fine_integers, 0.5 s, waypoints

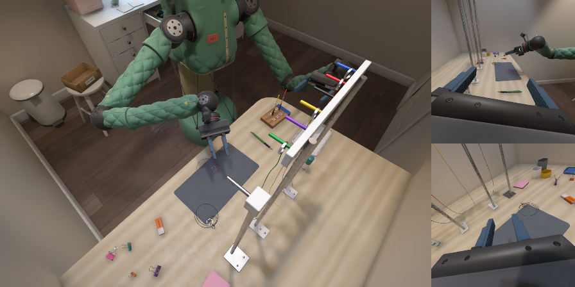R 764 -439 916, 86 -31 -40, -36 -93 -6, 38. L 773 1 978, 7 -100 -7, -98 -5 -21, 110. Camera 1077 -687 1590, -45 32 -83, 58 81 0
76434,-43932,91618,24542,-5122,16296,3776,77342,138,97844,12048,-13963,13714,11000

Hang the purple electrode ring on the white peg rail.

72838,-44799,80692,25239,-6589,13160,3776,77343,131,97832,12041,-13958,13727,11000
